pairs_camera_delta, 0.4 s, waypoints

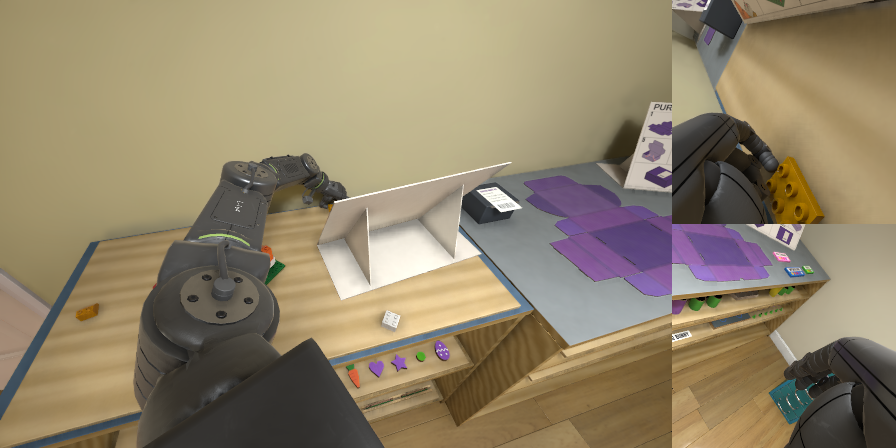R 570 246 75, 0 74 67, 82 -39 42, 81, tips 13 -10 103, 18 89 104, 3 90 105, -11 90 102, -24 88 86. L 0 -55 895, -2 55 84, -100 7 -7, 33, tips 12 -7 92, 13 -68 92, 5 -37 63, -8 -34 56, -18 -33 50. Base. Head 55 42. Camera 571, 0 -74 -67

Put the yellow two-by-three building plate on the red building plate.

R: position x=+0 y=+0 z=+1 | L: position x=+1 y=+2 z=+2 rotation rx=-0.1 ry=-0.1 rz=-0.1 grip=-1 thumb thumb_x=+2 thumb_y=-3 thumb_z=-1 index index_x=+0 index_y=-1 index_z=-1 middle middle_x=+0 middle_y=+0 middle_z=+0 ring ring_x=+0 ring_y=+0 ring_z=+0 little little_x=+0 little_y=+0 little_z=+0 | base forward=+0 left=+0 turn_left=+0.0
